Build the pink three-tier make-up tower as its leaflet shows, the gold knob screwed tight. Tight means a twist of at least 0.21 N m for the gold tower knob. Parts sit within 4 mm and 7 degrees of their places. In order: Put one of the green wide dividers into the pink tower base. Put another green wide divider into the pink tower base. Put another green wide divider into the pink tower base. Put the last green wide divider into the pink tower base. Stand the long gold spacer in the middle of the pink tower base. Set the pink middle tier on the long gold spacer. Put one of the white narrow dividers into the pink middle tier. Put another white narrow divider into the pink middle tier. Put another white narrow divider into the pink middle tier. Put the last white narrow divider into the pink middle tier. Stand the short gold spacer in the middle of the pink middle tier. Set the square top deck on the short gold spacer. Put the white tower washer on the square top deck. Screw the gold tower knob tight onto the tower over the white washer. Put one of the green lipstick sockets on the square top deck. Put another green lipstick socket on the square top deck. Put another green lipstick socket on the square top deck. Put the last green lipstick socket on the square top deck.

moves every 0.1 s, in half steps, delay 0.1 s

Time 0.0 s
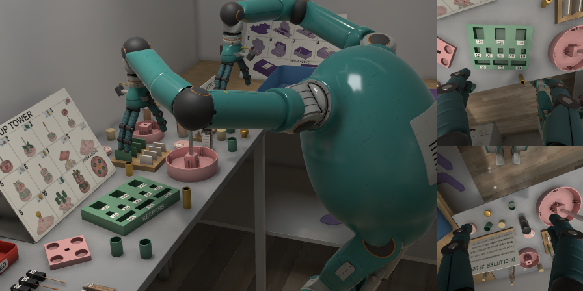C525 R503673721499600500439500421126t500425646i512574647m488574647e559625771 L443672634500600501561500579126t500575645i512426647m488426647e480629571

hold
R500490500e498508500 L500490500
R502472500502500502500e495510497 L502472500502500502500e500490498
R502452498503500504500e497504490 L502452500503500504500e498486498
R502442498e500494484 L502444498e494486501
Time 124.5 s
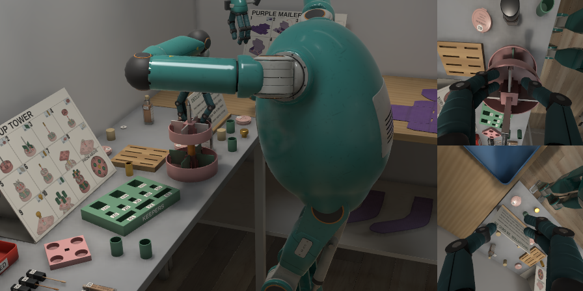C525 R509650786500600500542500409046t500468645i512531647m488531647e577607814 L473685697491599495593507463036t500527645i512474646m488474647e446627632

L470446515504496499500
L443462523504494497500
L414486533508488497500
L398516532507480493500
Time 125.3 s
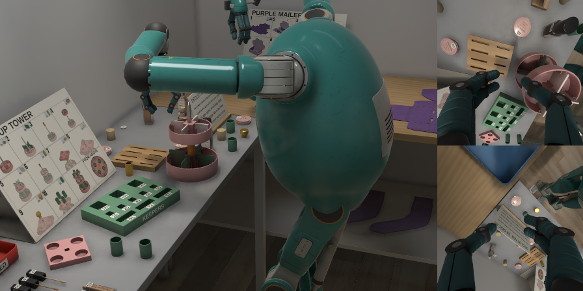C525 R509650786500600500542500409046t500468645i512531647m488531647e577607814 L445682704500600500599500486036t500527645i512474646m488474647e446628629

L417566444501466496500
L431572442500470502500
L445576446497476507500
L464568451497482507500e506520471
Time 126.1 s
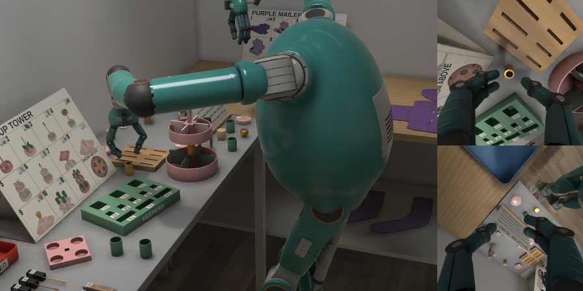C525 R509650786500600500542500409046t500468645i512531647m488531647e577607814 L421706684501600500598499521036t500527645i512474646m488474647e447639615

L500500500
hold
hold
L500516500
L502530502
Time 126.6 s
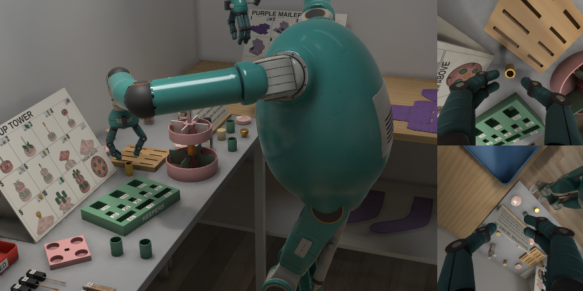C525 R509650786500600500542500409046t500468645i512531647m488531647e577607814 L421707684500600500598500521036t500527645i512474646m488474647e447639614

L502536502498500500500
L500532502
L502532500
L500526500
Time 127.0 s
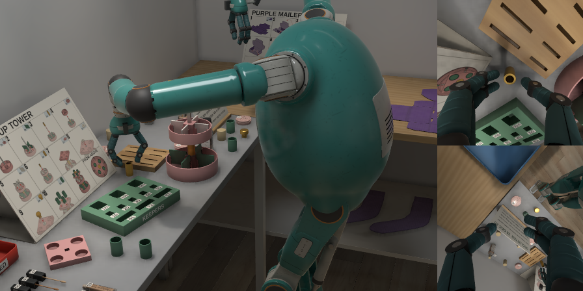C525 R509650786500600500542500409046t500468645i512531647m488531647e577607814 L421714684500600499598500521036t500527645i512474646m488474647e447643615

L500514500
hold
hold
L500500500
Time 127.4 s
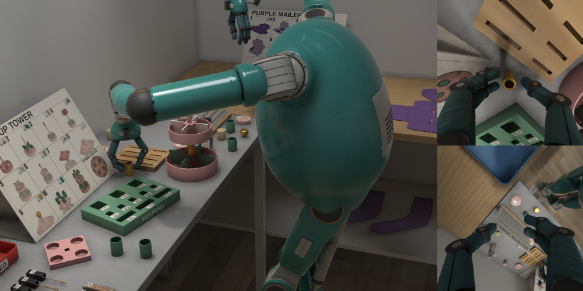C525 R509650786500600500542500409046t500468645i512531647m488531647e577607814 L421717684500600499598500521036t500527645i512474646m488474647e447645616

Lt500496500i500504500m500504500
Lt500495500i500505500m500505500
hold
L500500500t500495500i500505500m500505500
Lt500495500i500505500m500505500
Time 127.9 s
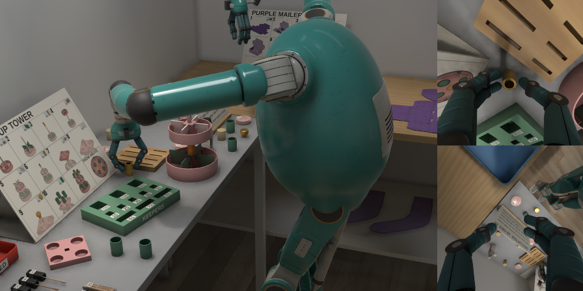C525 R509650786500600500542500409046t500468645i512531647m488531647e577607814 L421717684500600499598500521027t500523645i512479646m488478646e447645616

Lt500495500m500505500
Lt500495500i500505500m500505500
Lt500495500i500505500m500505500
Lt500498500m500505500
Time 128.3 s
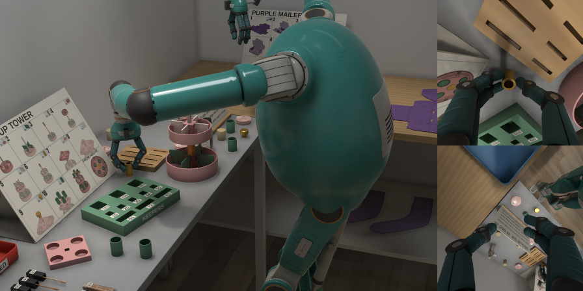C525 R509650786500600500542500409046t500468645i512531647m488531647e577607814 L421717684500600499598500521018t500518645i512483646m488483647e447645616

Lt500497499i500502499m500502499
Lt500489495i500508497m500508497
Lt500481491i500513494m500513494
L500496500t500479490i500516494m500515494
L500476500i500516494m500516494
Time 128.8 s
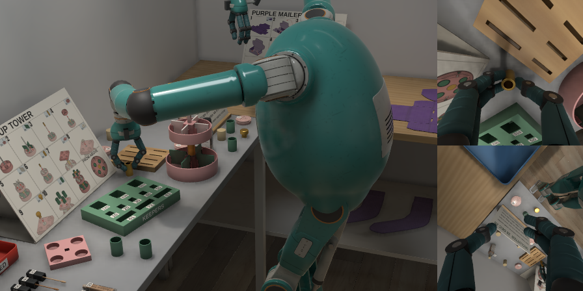C525 R509650786500600500542500409046t500468645i512531647m488531647e577607814 L421717684500600499598500521013t500515645i512485646m488485646e447645616

L502450502m500516493
L507422503
L515404504500498500500
L525394506500496500500
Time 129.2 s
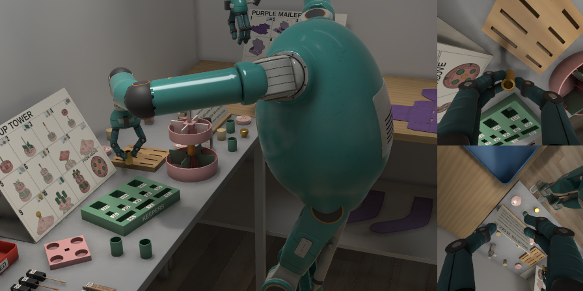C525 R509650786500600500542500409046t500468645i512531647m488531647e577607814 L423705684500600500598500521012t500515645i512486646m488485646e447640615

L535390507498494500500
L550394509498492500500
L564402511500488498500
L578410510502484498500
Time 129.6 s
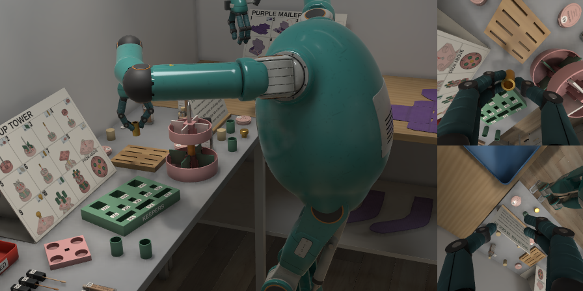C525 R509650786500600500542500409046t500468645i512531647m488531647e577607814 L432682686499600499596501526012t500515645i512486646m488486646e447629613

L586418509505482495500
L590422507507480495500e507456491
L590428505507480495500e509454493
L592438508500482500500
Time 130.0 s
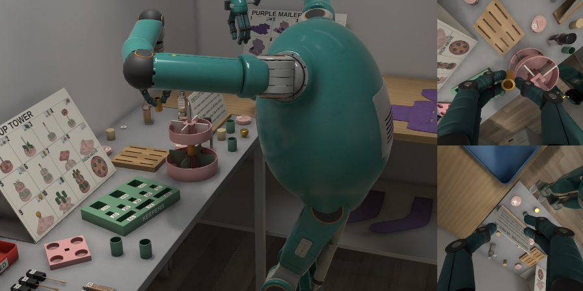C525 R509651786500600500542500409046t500468645i512531647m488531647e577607814 L450665688501600503592498539012t500515645i512486646m488486646e448619612

L588452509493486505500
L571478503492492501500
L548498497496496499500
L526506496
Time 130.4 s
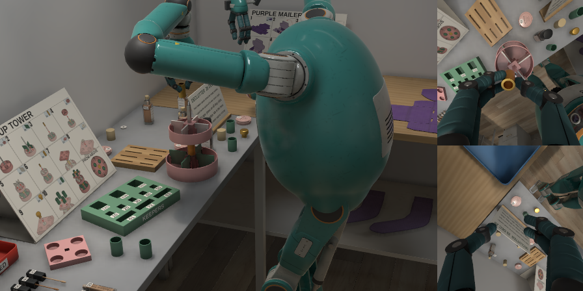C525 R509651787500600500542500409046t500468645i512531647m488531647e577607814 L467657688499600500588501547012t500515645i512486646m488486646e449611616

L510502499500498498500
L504500499
hold
hold
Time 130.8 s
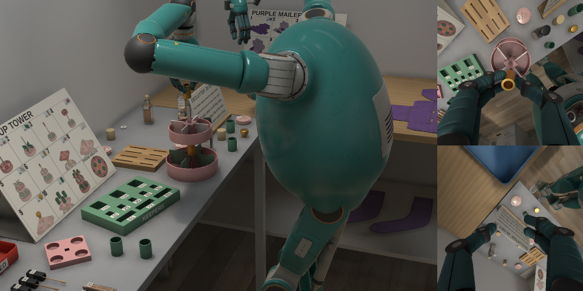C525 R509650786500600500542500409046t500468645i512531647m488531647e577607814 L470657688500600500588500548012t500515645i512486646m488486646e449611617

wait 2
L500502500
L502506502498500502500
L505510503497500505500
L505510503497500505500
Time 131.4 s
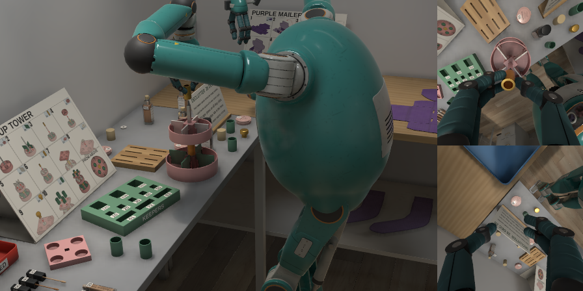C525 R509650786500600500542500409046t500468645i512531647m488531647e577607814 L470658688499600499588501548012t500515645i512486646m488486646e449611617

L502510502497500505500
L502512500
L500512500
L500510500
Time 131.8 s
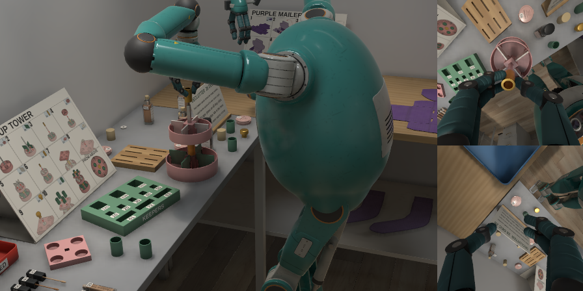C525 R509650786500600500542500409046t500468645i512531647m488531647e577607814 L470660688497600497588504548012t500515645i512486646m488486646e449612620

L500510500
L500510500
L500510500
L500510500
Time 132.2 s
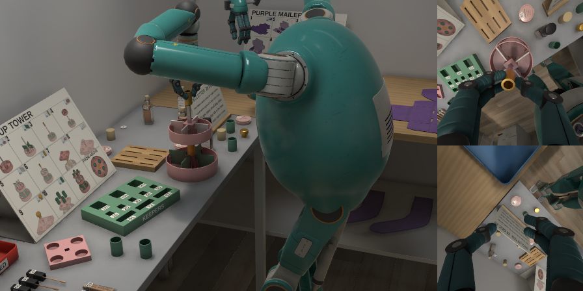C525 R509650786500600500542500409046t500468645i512531647m488531647e577607814 L470663688497600497588504548012t500515645i512486646m488486646e448613620

L500510500
L500510500
L500510500
L500508500
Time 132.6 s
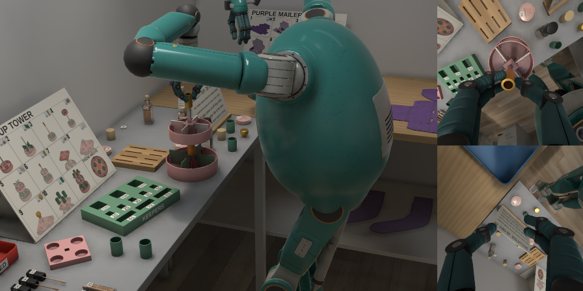C525 R509650786500600500542500409046t500468645i512531647m488531647e577607814 L470665688497600497588504548012t500515645i512486646m488486646e448614620

hold
hold
L502518500
L502538500
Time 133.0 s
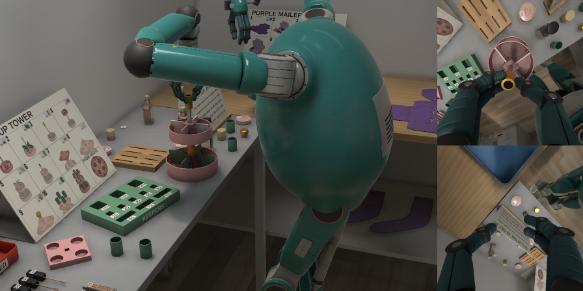C525 R509650786500600500542500409046t500468645i512531647m488531647e577607814 L470666688496600497588504548012t500515645i512486646m488486646e448615620

L500548498
L500544498e496518499
L502534500
L500520500
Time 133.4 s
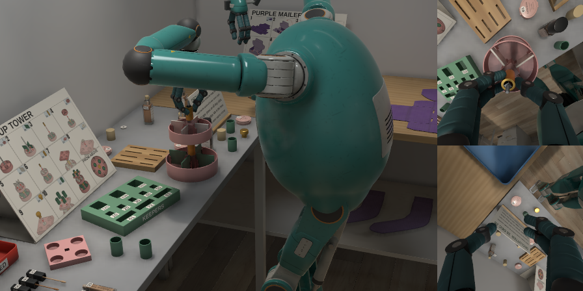C525 R509651786500600500542500409046t500468645i512531647m488531647e577607814 L470676688497600497588504548012t500515645i512486646m488486646e447619620

L500508500
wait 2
Lt500486494i500512495m500512495
Lt500495499i500504499m500504499
Lt500501500i500499500m500499500
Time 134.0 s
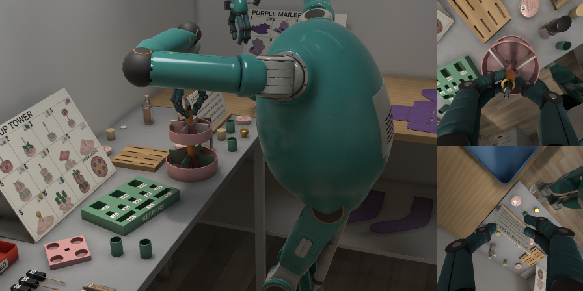C525 R509650786500600500542500409046t500468645i512531647m488531647e577607814 L470677688497600497588504548012t500515645i512486646m488486646e447620620

Lt500502500i500498500m500498500
Lt500503500i500497500m500497500
Lt500504500i500496500m500496500
Lt500513500i500487500m500487500
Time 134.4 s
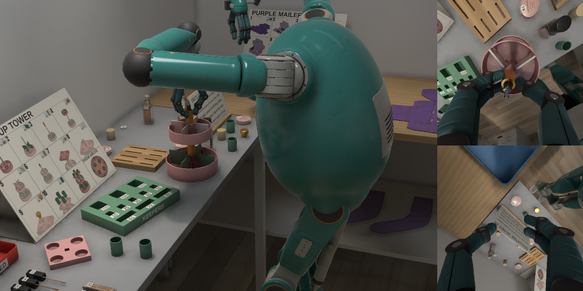C525 R509650786500600500542500409046t500468645i512531647m488531647e577607814 L470677688497600497588504548017t500517645i512483647m488483646e447620620

Lt500520500i500480500m500480500
Lt500526500i500474500m500474500
Lt500528500i500472500m500472500
Lt500527500i500472500m500472500
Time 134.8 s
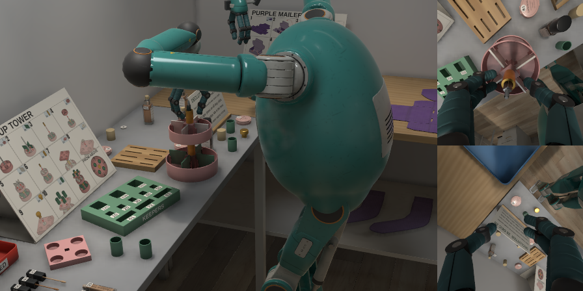C525 R509650786500600500542500409046t500468645i512531647m488531647e577607814 L470677688497600497588504548053t500536646i512466647m488466647e447620620

Lt500522500i500478500m500478500
Lt500512500m500486499
Lt500507499i500494499
hold
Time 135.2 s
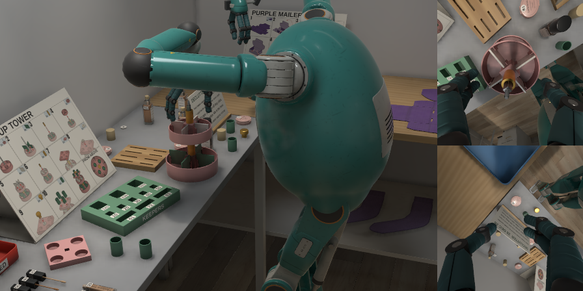C525 R509650786500600500542500409046t500468645i512531647m488531647e577607814 L470677688497600497588504548106t500562646i512439647m488439647e447620620

Lt500502500
hold
hold
hold
hold
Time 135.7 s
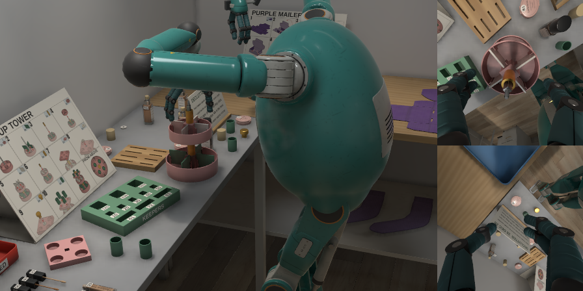C525 R509650786500600500542500409046t500468645i512531647m488531647e577607814 L470677688497600497588504548114t500567646i512435647m488435646e447620620

L500496500
L500476500
L500456500
L500440500
L498434498
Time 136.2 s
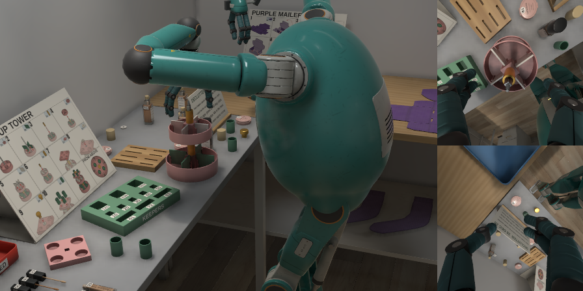C525 R509650786500600500542500409046t500468645i512531647m488531647e577607814 L470672688496600497588504548114t500567646i512435647m488435646e447618620

L490436485
L477448465500502498500
L455478440499502496500
L437508420499502496500e522510402
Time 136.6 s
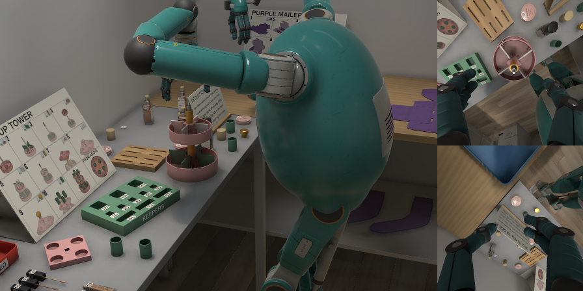C525 R509650787500600500542500409046t500468645i512531647m488531647e577607814 L468659685497600497588504547114t500567646i512435647m488435646e449612615

L427530408499502496500
L425540406499502496500
L425546406499502496500
L427546406502504500500
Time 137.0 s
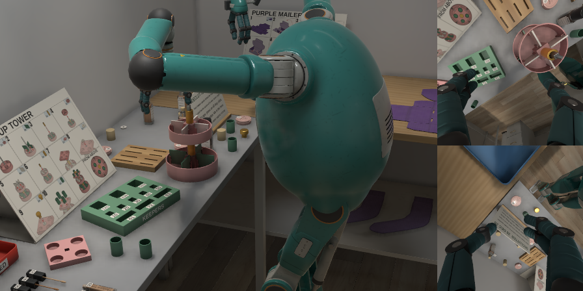C525 R509650786500600500542500409046t500468645i512531647m488531647e577607814 L453664666500600497589501546114t500567646i512435647m488435646e455616594

L427546402502504502500
L429544402502506502500
L427542402504506501500e548498442
L423538404506504501500e544494453
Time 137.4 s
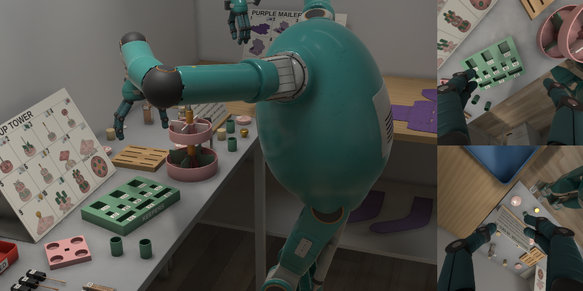C525 R509650786500600500542500409046t500468645i512531647m488531647e577607814 L438674646501600499590499544114t500567646i512435647m488435646e465619577

L423536404508504501500
L423538404508504501500
L427542404
L431542403502504502500
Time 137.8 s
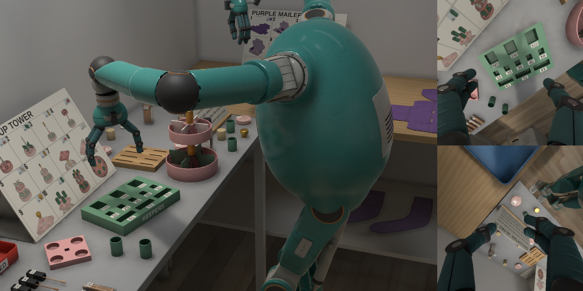C525 R509650786500600500542500409046t500468645i512531647m488531647e577607814 L421682625501600505591497541114t500567646i512435647m488435646e472619569

L435546401
L438552400498504502500
L445556401494504501500
L449560402492502501500
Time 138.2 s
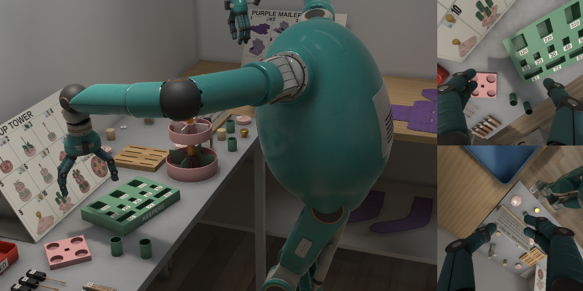C525 R509650786500600500542500409046t500468645i512531647m488531647e577607814 L407692604501600506592497539114t500567646i512435647m488435646e473623568

L456564408492502501500
L465564414494502501500
L476554437494502501500
L486542462
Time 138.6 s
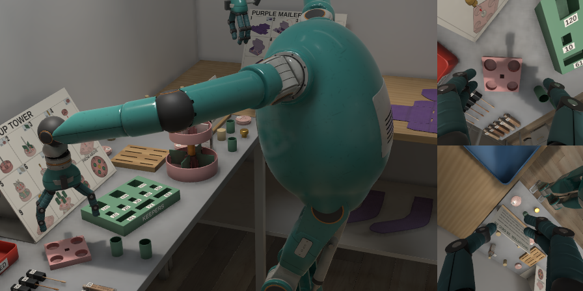C525 R509650786500600500542500409046t500468645i512531647m488531647e577607814 L397705584501600502593498537114t500567646i512435647m488435646e469631571

L495524482
L499510494
hold
hold
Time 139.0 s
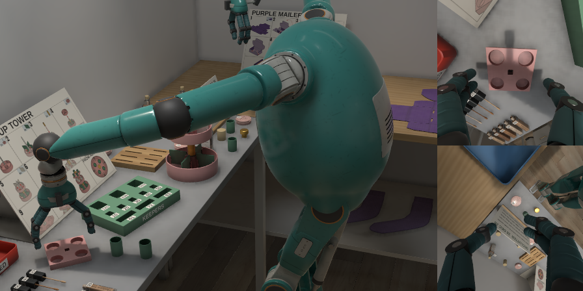C525 R509650786500600500542500409046t500468645i512531647m488531647e577607814 L395711579501600500593499537114t500567646i512435647m488435646e467635572

L500500500
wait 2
L500514500
L500530502500500502500
L500538502e497510505
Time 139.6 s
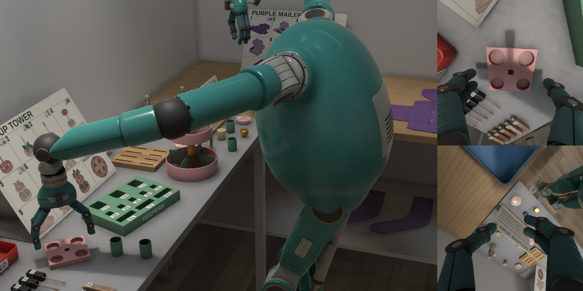C525 R509650786500600500542500409046t500468645i512531647m488531647e577607814 L395712578500600500593500537114t500567646i512435647m488435646e467635572

L500536502
L500530502
L502526500
L500514500
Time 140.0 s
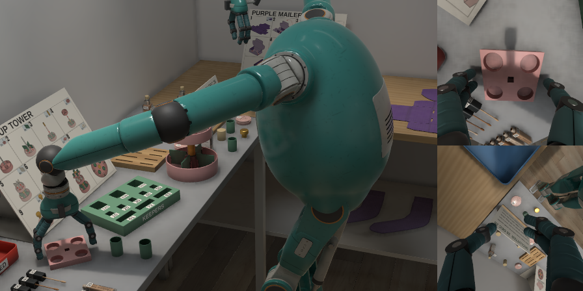C525 R509650786500600500542500409046t500468645i512531647m488531647e577607814 L395720579500600500593500537114t500567646i512435647m488435646e466638573

L500506500
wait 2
Lt500495500i500504500m500505500
Lt500494500i500505500
Li500505500m500505500
Li500505500m500505500
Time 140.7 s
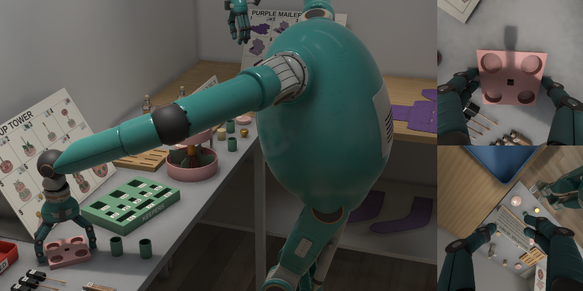C525 R509650786500600500542500409046t500468645i512531647m488531647e577607814 L395722579500600500593500537106t500562646i512439646m488439646e466639574

Lt500499500i500505500m500506500
Lt500499500i500505500m500506500
Lt500497500i500505500m500506500
Li500506500m500506500
Lt500501499i500501500m500501500
Lt500491501i500507501m500507501
Lt500480501i500514501m500514501
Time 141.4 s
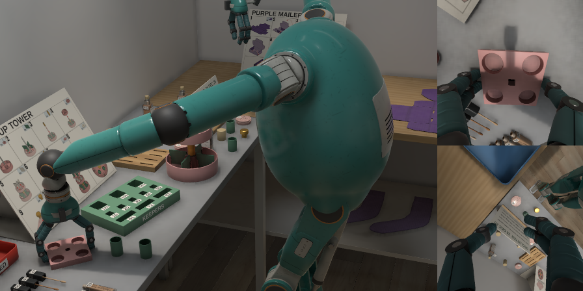C525 R509650786500600500542500409046t500468645i512531647m488531647e577607814 L395722579500600500593500537096t500560645i512446646m488447646e466639574

Lt500471500i500520500m500521500
L500496500
L500474502t500471499i500522499m500523499
L503446504
L508416513
L518400528500502500500
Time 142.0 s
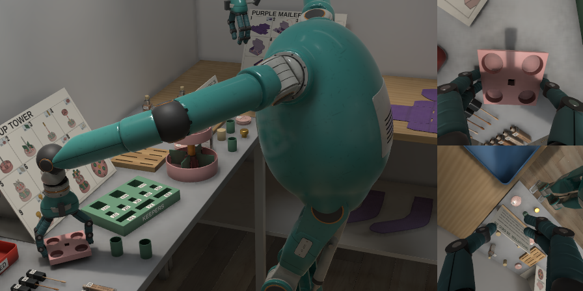C525 R509650786500600500542500409046t500468645i512531647m488531647e577607814 L395716579499600500593500537094t500558645i512447646m488447646e467636572

L531398548500504500500
L542406564500508502500
L553424583502510502500
L563442594502512502500
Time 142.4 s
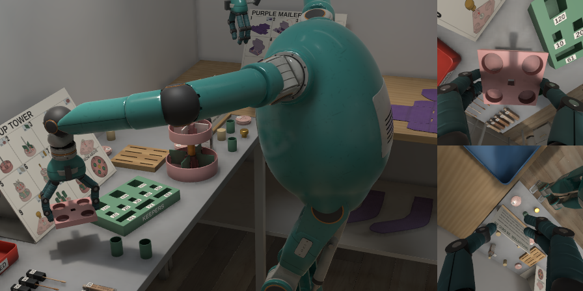C525 R509650786500600500542500409046t500468645i512531647m488531647e577607814 L402696588498600500594502534094t500558645i512447646m488447646e473624567

L568460601500514502500
L572470602500516502500
L574476602498518500500
L576474602496520501500e488492512
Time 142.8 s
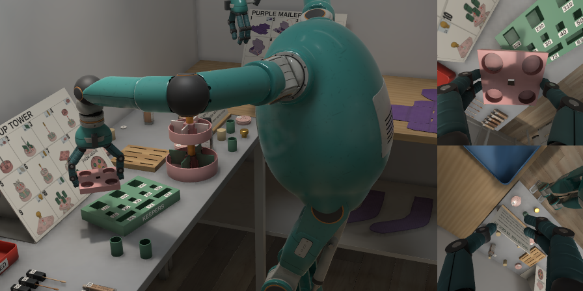C525 R509650786500600500542500409046t500468645i512531647m488531647e577607814 L416686609496600500597504524094t500558645i512447646m488447646e478618565

L578470600494522501500e479494519
L579466597492524501500e470498527
L579460595492526499500e459502536
L575454594492524499500e451500548
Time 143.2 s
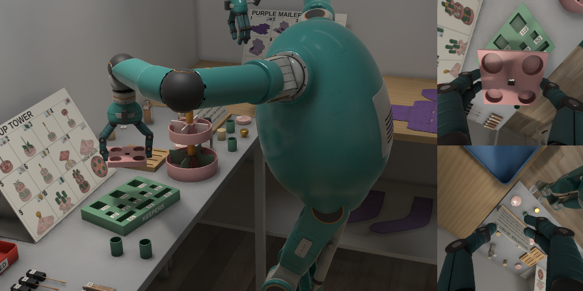C525 R509650786500600500542500409046t500468645i512531647m488531647e577607814 L433680630494600496599506508094t500558645i512447646m488447646e474617568

L571452595495520497500
L565446597499518496500
L560446600505514493500
L554446601509512493500
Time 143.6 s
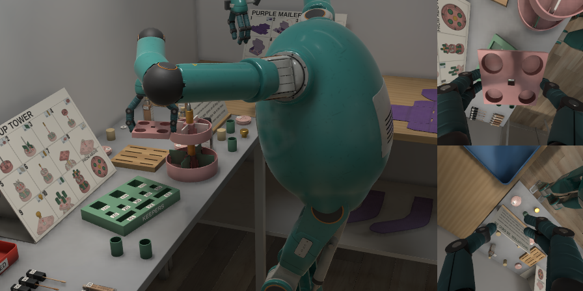C525 R509650786500600500542500409046t500468645i512531647m488531647e577607814 L448669650494600493600505492094t500558645i512447646m488447646e462617581

L554448603511516492500e458484585
L558454601509522493500e463482590
L559472596505528495500e466490596
L557496586504532497500e472498597
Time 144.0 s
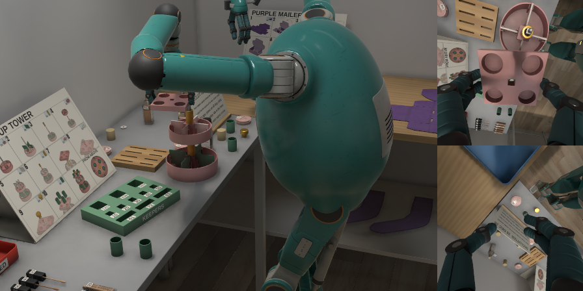C525 R509650786500600500542500409046t500468645i512531647m488531647e577607814 L460658672498600499598502480094t500558645i512447646m488447646e453614599

L540514565502524498500
L522524541500512498500
L509520521
L503510508
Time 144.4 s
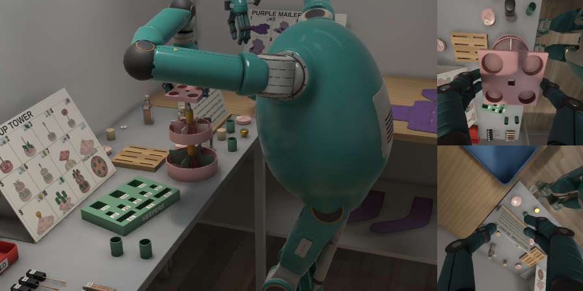C525 R509650787500600500542500409046t500468645i512531647m488531647e577607814 L469660686500600500593500464094t500558645i512447646m488447646e448615616

L500502502502500500500
hold
hold
hold
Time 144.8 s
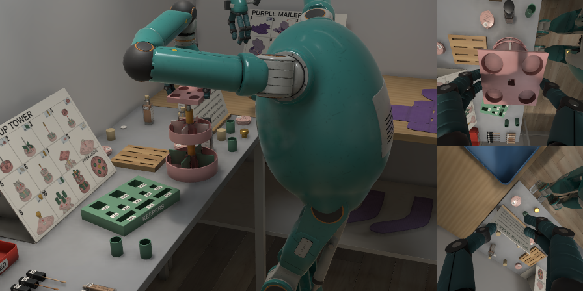C525 R509650786500600500542500409046t500468645i512531647m488531647e577607814 L470662687500600500593500463094t500558645i512447646m488447646e448616617

hold
L498502502
L496506503500496502500
L496510503500494502500
L498510502
L498510502500498500500
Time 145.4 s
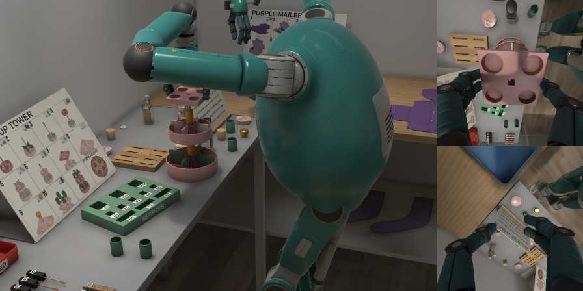C525 R509650786500600500542500409046t500468645i512531647m488531647e577607814 L469663688499600501594501466094t500558645i512447646m488447646e448617617

L500510500
L500510500
L500510500
L500510500
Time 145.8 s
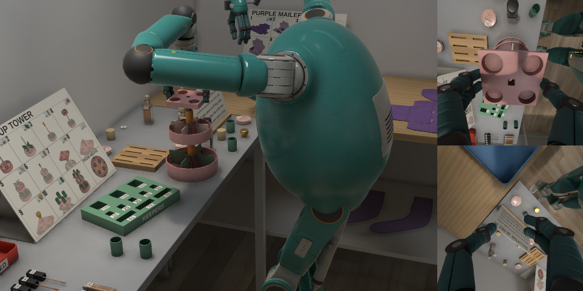C525 R509650786500600500542500409046t500468645i512531647m488531647e577607814 L469665688499600501594501467094t500558645i512447646m488447646e448618617

L500510500
L500510500
L500510500
L500510500
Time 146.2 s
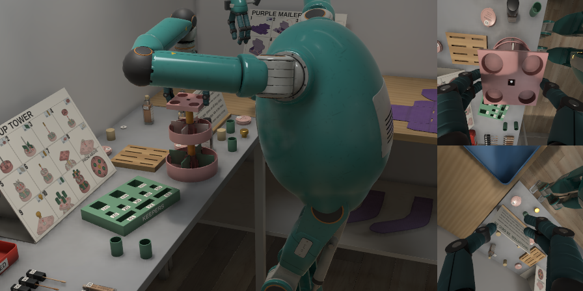C525 R509650786500600500542500409046t500468645i512531647m488531647e577607814 L469668688499600500594501467094t500558645i512447646m488447646e447619617

L500510500
L500510500
L500510500
L500510500
